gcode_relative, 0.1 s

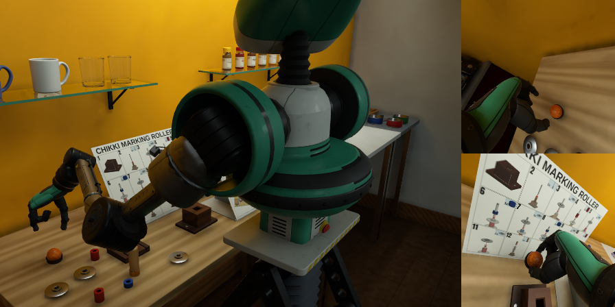R 528 -139 125, 7 4 -100, 93 -37 5, 20, tips 15 23 124, 15 70 126, 6 45 64, -10 43 56, -22 42 51. L 602 240 111, -3 1 -100, -71 -70 1, 38, tips 14 -10 124, 15 -84 125, 7 -43 74, -10 -40 66, -22 -39 60. Base. Camera -373 688 660, 58 -75 -32, -79 -62 3

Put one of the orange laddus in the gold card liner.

T1 G91 G1 X0.0 Y0.0 Z0.0 A0.0 B0.0 C0.0 S4.2
T2 G91 G1 X0.1 Y-0.2 Z-0.8 A0.0 B0.0 C0.0 S38.5
